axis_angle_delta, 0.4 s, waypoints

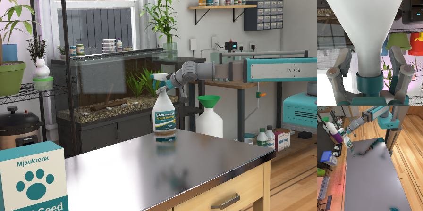R 638 379 1107, 85 5 -52, -6 100 -1, 48. Camera -818 1754 1459, 72 -67 -20, -68 -73 -4

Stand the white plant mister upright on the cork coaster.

position: -1.3 -0.1 0.0; rotation: -0.23 0.94 -0.27 0.1
